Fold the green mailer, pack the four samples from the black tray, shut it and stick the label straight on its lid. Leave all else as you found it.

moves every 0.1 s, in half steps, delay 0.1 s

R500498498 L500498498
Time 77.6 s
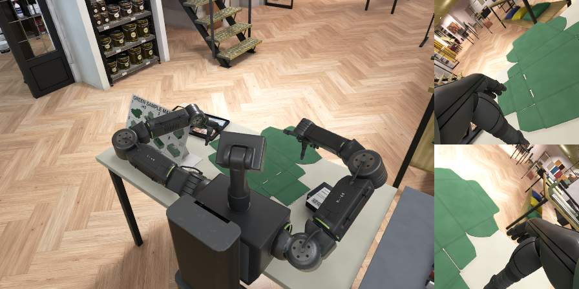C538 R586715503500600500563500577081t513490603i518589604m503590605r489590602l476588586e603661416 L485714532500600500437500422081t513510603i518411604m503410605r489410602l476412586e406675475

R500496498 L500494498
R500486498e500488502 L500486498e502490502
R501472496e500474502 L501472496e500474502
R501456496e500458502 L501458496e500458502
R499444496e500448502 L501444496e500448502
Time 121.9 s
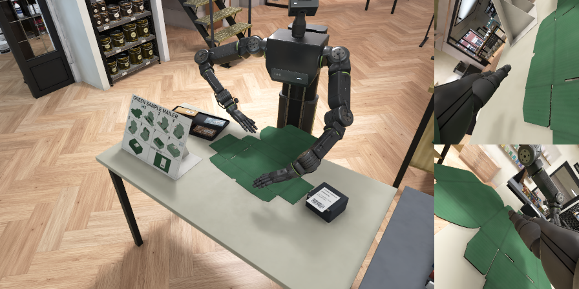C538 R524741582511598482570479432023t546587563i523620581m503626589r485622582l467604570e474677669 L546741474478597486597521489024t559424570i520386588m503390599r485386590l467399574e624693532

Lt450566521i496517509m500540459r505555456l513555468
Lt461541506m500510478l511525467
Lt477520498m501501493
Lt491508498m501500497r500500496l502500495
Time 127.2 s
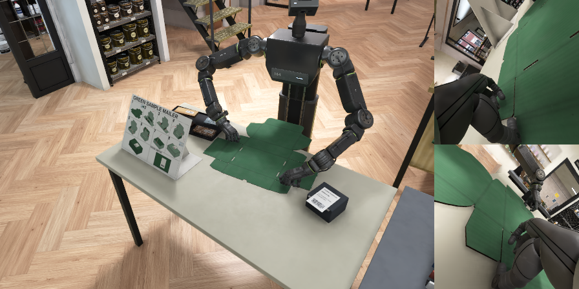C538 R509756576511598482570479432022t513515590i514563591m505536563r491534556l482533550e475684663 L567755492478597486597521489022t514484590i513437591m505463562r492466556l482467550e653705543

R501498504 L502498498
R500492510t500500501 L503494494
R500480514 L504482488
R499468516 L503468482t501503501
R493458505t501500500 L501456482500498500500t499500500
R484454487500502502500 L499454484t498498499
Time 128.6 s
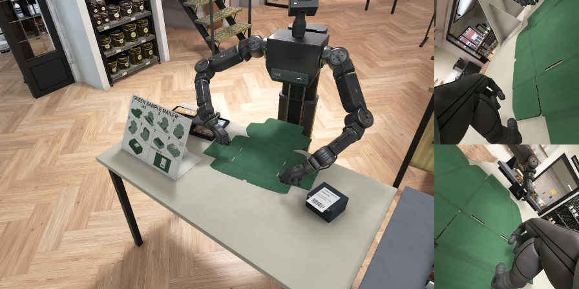C538 R495747557506598479568481429022t514515591i514563591m505536563r491534556l482533550e474685651 L566747485480597486598519492022t514485590i513437591m505463562r492466556l482467550e650701539

R440498397497508508500 L492500488500496498500
R445498406497508508500 L493498491500496498500
R456498424497506508500 L495498493
R467498444 L497498495
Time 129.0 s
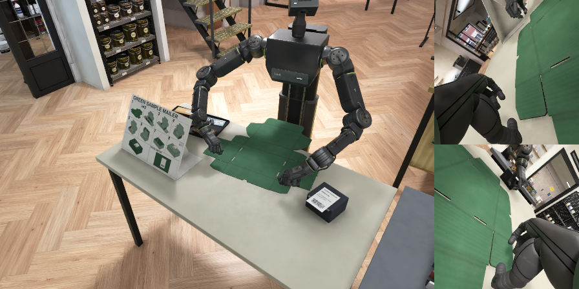C538 R485747541503598478566482427022t514515591i514563591m505536563r491534556l482533550e477688636 L564747483482597486598518494022t514485590i513437591m505463562r492466556l482467550e648701538

R481498466 L498498498498498500500
R490498484497502504500
R497498495
L502498502500500500500
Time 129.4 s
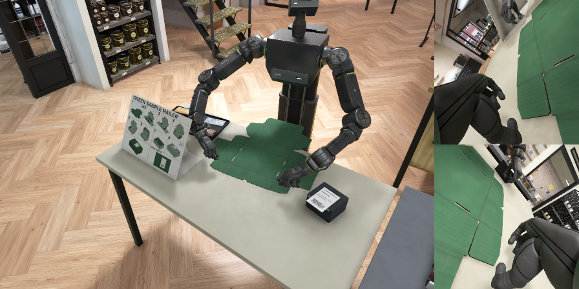C538 R481747533500597477565483426022t514515591i514563591m505536563r491534556l482533550e480689629 L564747482482597485598517495022t514485590i513437591m505463562r492466556l482467550e647701538

hold
R502500502500500500500
hold
R502498500e507510495
Re515524496
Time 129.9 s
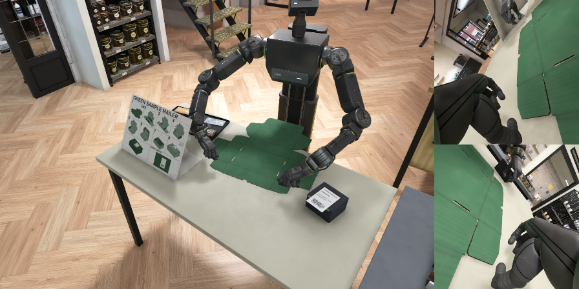C538 R481747533499597477565483426022t514515591i514563591m505536563r491534556l482533550e480689629 L564747482482597485598517495022t514485590i513437591m505463562r492466556l482467550e647701538

Re525538498
Re531546499
Re535548496
Re531542495
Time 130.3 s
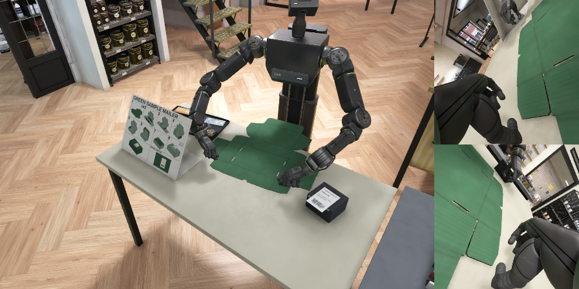C538 R481747533500597477565483426022t514515591i514563591m505536563r491534556l482533550e482694629 L564747482482597485598517495022t514485590i513437591m505463562r492466556l482467550e647701537

R501500504
hold
L500498502
hold
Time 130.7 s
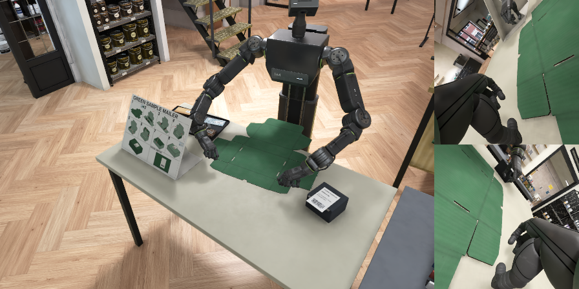C538 R481747533500597477565483426022t514515591i514563591m505536563r491534556l482533550e486699629 L564747482482597485598517495022t514485590i513437591m505463562r492466556l482467550e647701537

hold
hold
R502512500 L502512502
R504526499 L501526504
R507542497 L501540504
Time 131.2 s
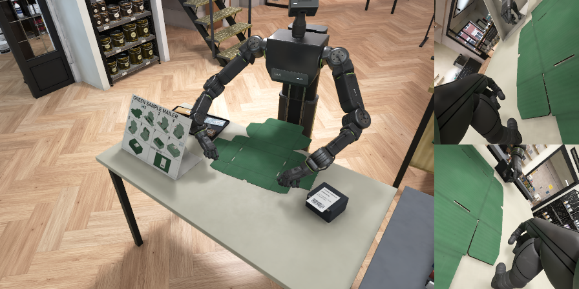C538 R481748533500597477565483426022t514515591i514563591m505536563r491534556l482533550e486699629 L564748482482597485598517495022t514485590i513437591m505463562r492466556l482467550e647701537

R509548497 L499546504
R511540496 L497538506
R513526496 L492526509
R515512492 L488512512e488500500
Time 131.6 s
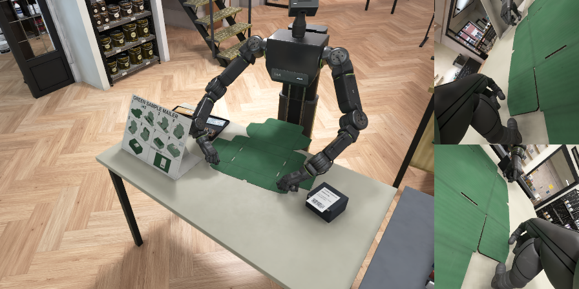C538 R482755532500597477565483426022t514515591i514563591m505536563r491534556l482533550e489701627 L563754483482597485598517495022t514485590i513437591m505463562r492466556l482467550e645703539

R517502493 L484502511
R515490492 L486490512
R513480494t500501499 L488480508
R513468496 L490466509
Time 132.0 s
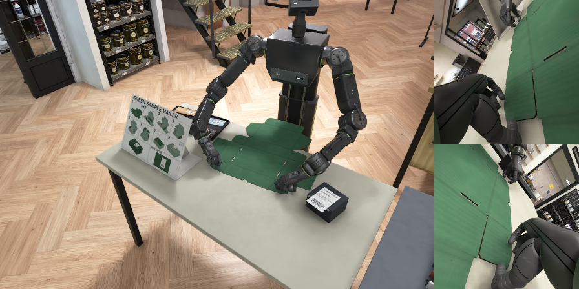C538 R484755531499597477565483426023t513514592i514563591m505536563r491534556l482533550e490702625 L561755484482597485598517495024t513486591i513437591m505463562r492466556l482467550e643703539

R515456494498500498500 L488456508500500502500t501497499
R519448493497500495500 L484448511499500504500t502496499
R524444488495500495500t502504498 L479446515501500506500t503495498
R531446485493500495500t503505497 L473448518501498508500t504495498
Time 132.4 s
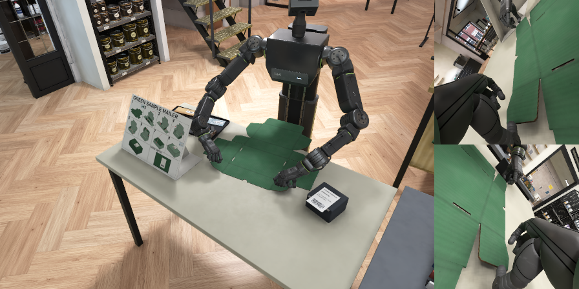C538 R485749530500597476565482426024t511513592i514563591m505536563r491534556l482533550e489701626 L560749485482597485598518495025t511488592i513437591m505463562r492466556l482467550e645702538

R536452482493500493500t502502498i499504501 L468452519502500511500t504497498i500497500
R531462485493500493500t503501498i499504500 L473462518500500510500t504498499
R518474491493500493500 L482472511502500511500t504499500
R493486505491500490500t504499500i500501500 L507486497500500512500t504500500
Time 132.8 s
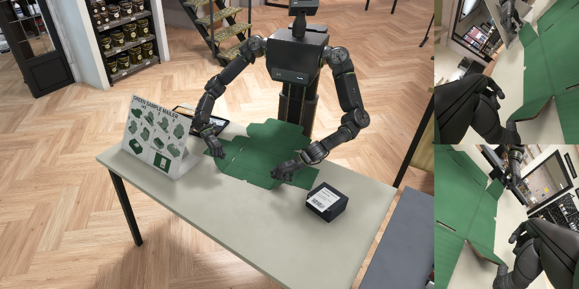C538 R489741528503596473565478427024t512515589i513566592m505536563r491534556l482533550e488700627 L556741488477596485597522495024t512486590i513434591m505463562r492466556l482467550e645701537

R470496519489500490500t504499500 L529496483502500514500
R457518529486500487500t501498500 L547518475501500520500t502501500
R454540531482500485500t499498501 L551540474500498524500t499502501
R463558524481500483500t498499501 L542558481500498524500t498502501
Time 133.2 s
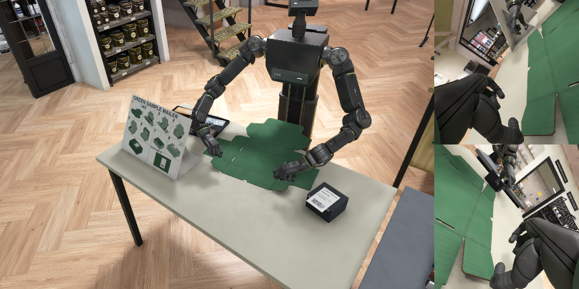C538 R486742530508594467563470429025t515514590i513567592m505536563r491534556l482533550e487701629 L559741485469594486595530495025t516486590i513434591m505463562r492466556l482467550e648702538

R473562516482500485500t498499501 L529564487500498522500
R486554510486500487500 L515554494499500518500
R497542506489500492500 L506542499500500514500t499500500
R503526505 L504526503
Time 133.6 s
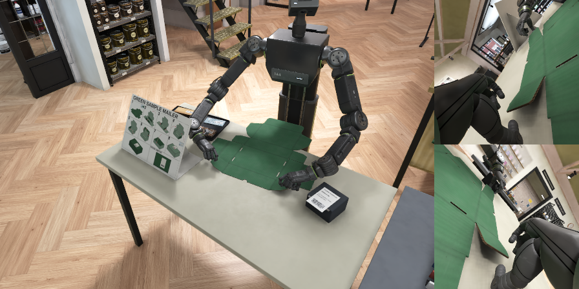C538 R481751532516590459560458432027t513512591i513567592m505536563r491534556l482533550e491705628 L563750482458590486591541496027t514488591i513434591m505463562r492466556l482467550e647707543

R504512503
hold
hold
L500498502
hold
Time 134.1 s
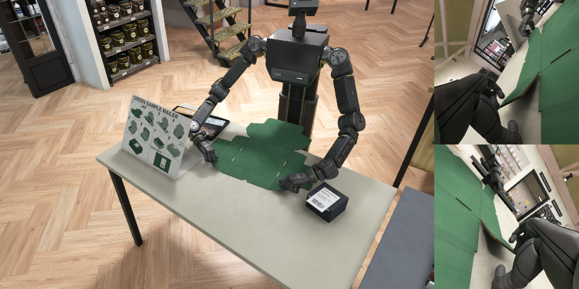C538 R482753532517589457560456433027t513512591i513567592m505536563r491534556l482533550e493706627 L563753483456589486590544496026t513488591i513434591m505463562r492466556l482467550e645708544

hold
hold
hold
L500496502
Rt500500499
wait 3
R509498497 L495498505
R515498492 L488498510
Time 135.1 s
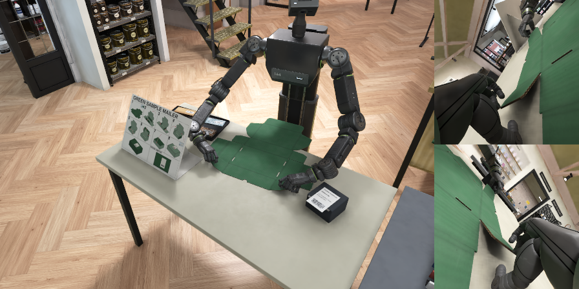C538 R482753532517589457560456433026t513512590i513567592m505536563r491534556l482533550e493706627 L563753483456589486590544496026t513488591i513434591m505463562r492466556l482467550e645708544

R527498486502500500500t500500501 L475498516500500498500
R536498482t500501501i500497500 L466498521501500496500t500497500i500503500
R540492478507500505500t500501500i500497499r500500499 L462492522499500492500t500495499i500505499r500500499
R540482480511500510500t501510498i502490497m500500498r500500498l501500498 L463482524498500486500t500498500i500502500r500500499e497486483
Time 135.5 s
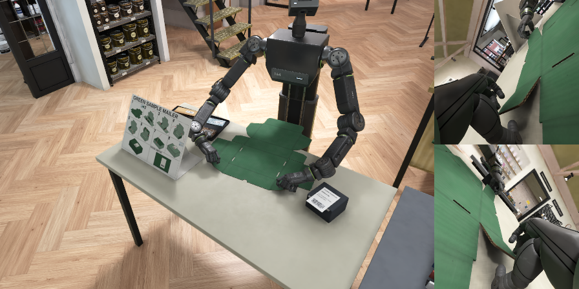C538 R485753530517589458560457433026t513512591i513566592m505536563r491534556l482533550e494706626 L560753484457589486590543496026t513487591i513434591m505463562r492466556l482467550e644709544

R536468482516500515500t502518495i503483493m500500497r500500497 L468468521497500479500t501495499i501505499m500500499
R533456483519500519500t501500500i500500501m500500501r500500501l501500500 L470458521498500473500t501492498i501508497m500500497r500500497l501500498
R540452480521500520500t500497501i499502502m500500501r500500501l500500501e476466486 L463450524499500471500t502487496i502512495
R547450475521500520500t501493503i499508504m500500502 L455452529501500472500t501491498i501507498m500500497
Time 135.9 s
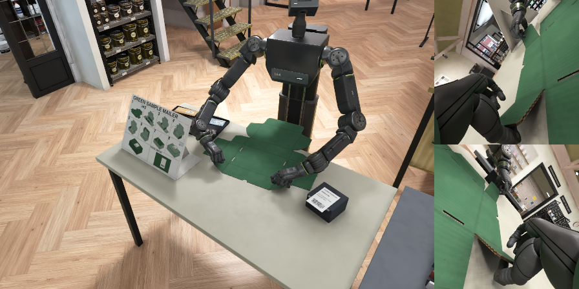C538 R490750527511593465563466430009t514523588i515553588m505536561r492533554l482533549e493705626 L555749488466593485594534496018t513482590i514441590m505463561r492466554l482467550e645706541

R558460469521500520500t500497501 L443460535499500471500t500504501i499494503m500500503r500500502l500500501
R567474465519500517500i500500501 L435474540498498473500t500507502i498492504m500501503r500500502
R573494462516504515500t500503499i500496499m500500499l500500499 L430492543500498478500t500507502m500500503r500500502
R571512463509508508500t501507498i501493498m500500497r500500498l500500498 L432512543r500500502l500500501
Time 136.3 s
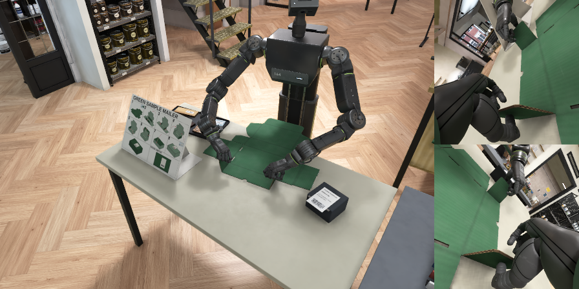C538 R498743522501597476565481427020t513515591i514560591m505536562r492533555l482533550e490700622 L547743492481597485598519495016t513481590i514442591m505464562r492466554l482467549e640701537

R565530464500516500500t501511497i502491496l501500498 L438532540500500500500r500500501
R556544469493522495500t502504499i500503501m500499501r500500501l500500501 L447544536500500510500t503497499
R541550474489526492500t504507498i499506502m500498500 L461552526500500514500t505495498m500501499
R528552480489524490500t506508497m500495498 L475546514500500512500t503496499m500501500
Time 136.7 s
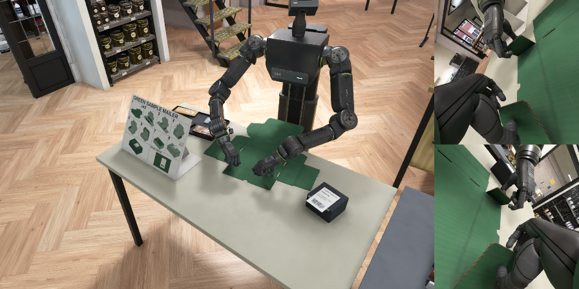C538 R507746517496598479561486422022t509513592i516553589m505540565r492533554l482533548e494701616 L537746499485598485599515496021t512485591i514440591m505463563r492466555l482467550e632702538

R514532490491518492500t503505498m500499499 L488530508501500508500t502497499
Lt501497499
hold
Rt501500500 L501500504
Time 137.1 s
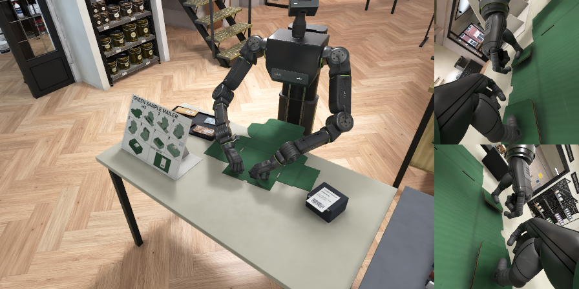C538 R511752514498597475552480417014t515521589i514560592m505536562r492533556l482533550e498705617 L534752500480597485598520496017t515481590i514440591m505464563r492466555l482467550e630705541

hold
Rt500498501
Rt500497501 Lt499501501
Rt499497501
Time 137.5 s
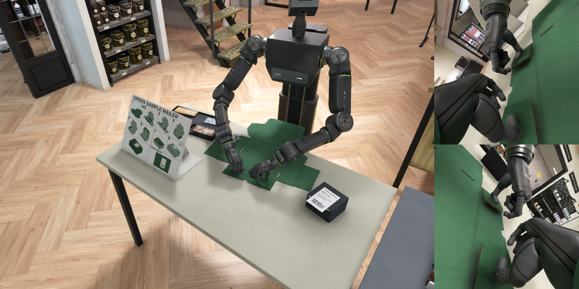C538 R511753514498597475551479417014t515522589i514560592m505537562r492533556l482533550e498706617 L534752500479597485598520496016t515480590i514440591m505464563r492466555l482467550e630705541

R502496502t499495501i500502500 L500498502t499505501i500497500
R502490502502496502500t498494501i499503500 L500490502498500498500t499505501
R499478504505490505500t498494501 L502478500499500494500t499505501
R492460509509482508500 L511460494500500490500t499503500
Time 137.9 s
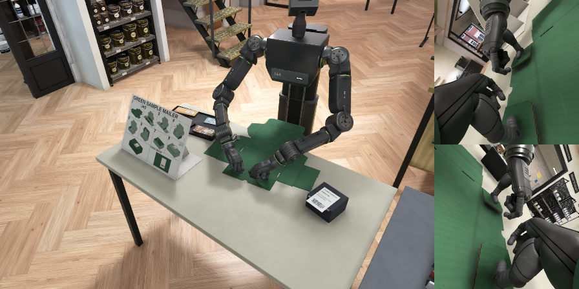C538 R511752514498597475552480417019t514517590i514562592m505537562r492533556l482533550e498706617 L534752501480597485598520496020t514483591i514438591m505464563r492466555l482467550e629705541

R481444515511476508500t499497500 L522442488500500486500t499502500
R463434526511476508500 L540432476500500488500
R447430536509478506500t500500499 L556430469500500490500
R441430547504484501500t501502500 L568430471501504496500t500499500
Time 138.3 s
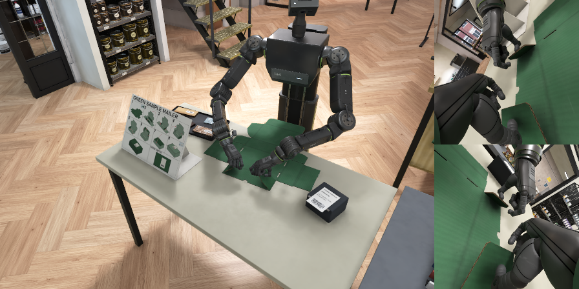C538 R508745516496598479561486422025t513513591i513563592m505537562r492533556l482533550e495701616 L537745499486598485599514496024t513486591i514437591m505464563r492466555l482467550e631702538

R446432556501488496500t501503500 L574432480502508500500
R460442570501486492500 L583442504508520503500t501498500
R475456587502484488500 L591456527512532504500
R490476606504480487500 L599476549515542505500t500499500
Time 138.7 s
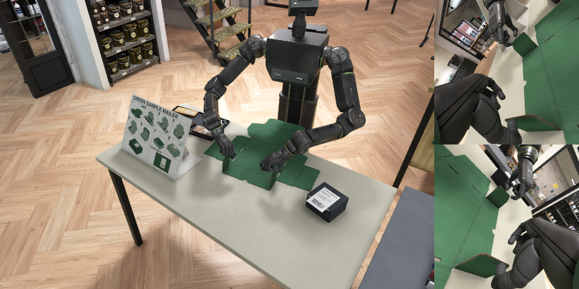C538 R500735524498598480567487427022t514515591i513563592m505537562r492533556l482533550e488697622 L548735495486598486599513492023t513486591i514437591m505464563r492466555l482467550e641698534

R500496620507480485500 L605496564515544505500
R511512628506482487500e473498601 L604512578514538502500e591496523
R521526631506486491500 L601524586510528502500
R531534631 L596534593506518501500
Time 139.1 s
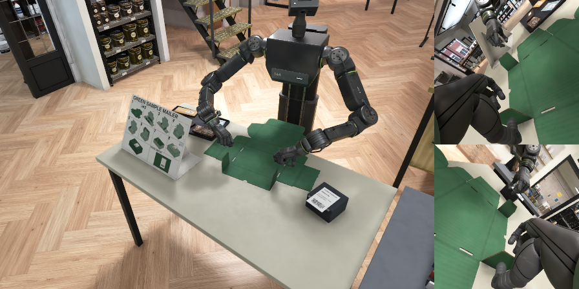C538 R499733541507598483573483434022t514515590i513563592m505537562r492533556l482533550e483697636 L563732503482598497595516472022t513485591i514437591m505464563r492466555l482467550e654697536

R537540630 L593540597
R541544629 L591544600
R541546629 L591546600
R542548625 L587548598
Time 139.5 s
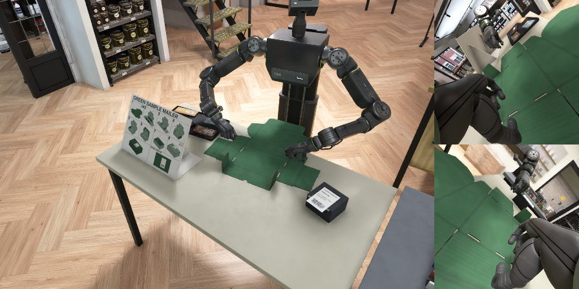C538 R504738561509598484575483436022t514515590i513563592m505537562r492533556l482533550e480695655 L578738518482598500592517466022t513484591i514437591m505464563r492466555l482467550e671696544

R539548618 L582548593
R534552597 L566552578
R528556574 L549556561
R519552544 L530552539
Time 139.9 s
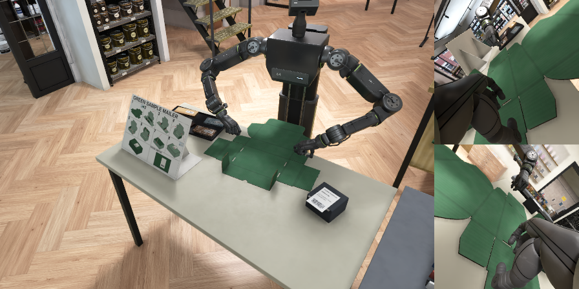C538 R510746579509598484575483436022t514515590i513563592m505537562r492533556l482533550e480690671 L591746532481598500592517466022t513484591i514437591m505464563r492466555l482467550e685691552

R510542524 L514542523
R507526509 L506528511
R503514505
hold
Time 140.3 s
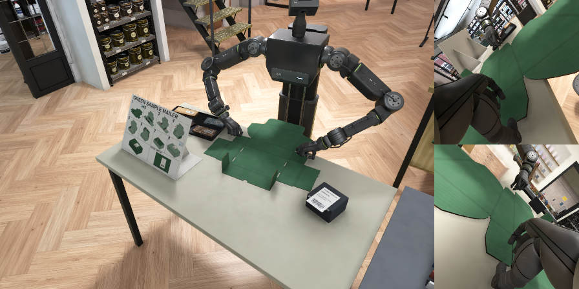C538 R513753585510598485575483436022t514515590i513563592m505537562r492533556l482533550e482691674 L595753537482598501592517466022t513484591i514437591m505464563r492466555l482467550e688692555

hold
hold
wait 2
R504502499 L501500496500502500500
R509504497500502500500 L501502492
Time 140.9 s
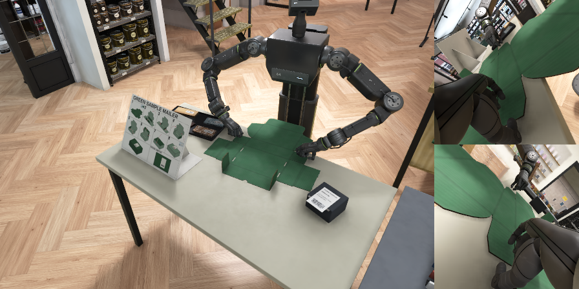C538 R513754585510598485575483436022t514515590i513563592m505537562r492533556l482533550e482691674 L595754537482598501592517466022t513484591i514437591m505464563r492466555l482467550e687692555

R511508496 L499508492
R513510494 L497510495500502500500
R515508492 L489508502
R517504493 L487504508
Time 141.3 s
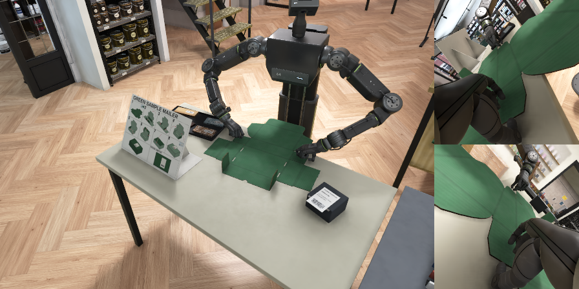C538 R514755584510598485575483436022t514515590i513563592m505537562r492533556l482533550e483692673 L595755536482598501592517465022t513484591i514437591m505464563r492466555l482467550e686693555

R517494493 L484496511
R515486494 L488486512
R513472496 L490472509
R511460496498500498500 L490460509t501498499
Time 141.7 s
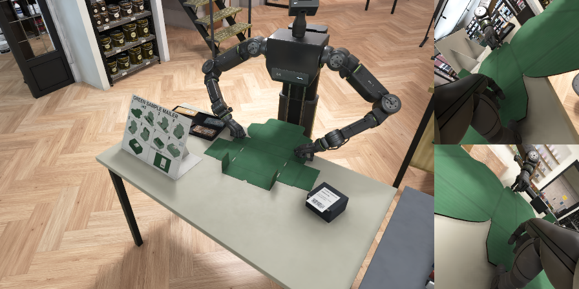C538 R517755583509598485575483436024t513513591i513563592m505537562r492533556l482533550e483694672 L592754537482598501592517464024t513487592i514437591m505464563r492466555l482467550e685694554

R515450492t501504499 L486450510501500504500t501497498
R520446489497502495500t501505498 L482446513503500505500t501496498
R527446486495502493500t501506498 L475446518503500509500t502495497
R531450483493500493500t501504498i500503500 L470450521505500509500t501498498i499497500
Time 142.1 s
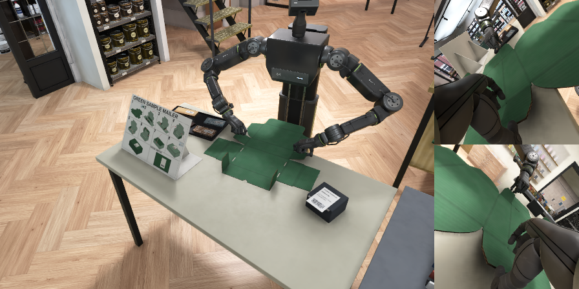C538 R518747582510598484574482435026t513512591i513563592m505537562r492533556l482533550e482692672 L591747538481598501592518464025t513488591i514437591m505464563r492466555l482467550e686692553

R531458485493500491500 L472460520505500509500
R522468490493500491500 L481470515505500509500
R500482502491500490500 L504480499504500511500t502500500
R475494516490500488500 L529492487506500515500t501501500
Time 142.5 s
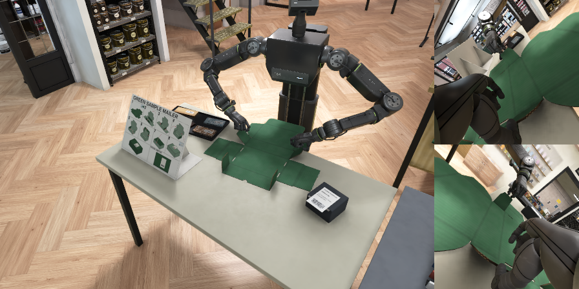C538 R522741579514597481573477436024t513514590i513566591m505537562r492533556l482533550e481691672 L587741540477597503591523464024t513486590i513434591m505464563r492466555l482467550e686691552

R457516527486500486500t500498501 L547514473507498519500t500502501
R450540532485500483500t499497501 L551540474509498522500e522500526
R459558526483502481500e522518526 L542558477508498524500e509522530
R471564517485502483500 L529564483507500521500e495538530
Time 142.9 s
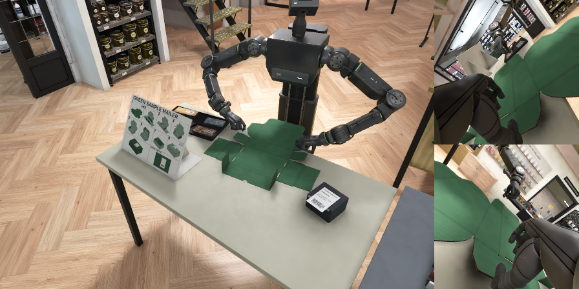C538 R516743583522594474571466438025t513513591i513566591m505537562r492533556l482533550e482689676 L593743537467594507588533466026t514487590i513434591m505464563r492466555l482467550e689689555

R486556510486502486500 L515556492505500517500e488540524
R495544505491500490500 L506544499504500513500
R502526502495500495500 L502526502
hold
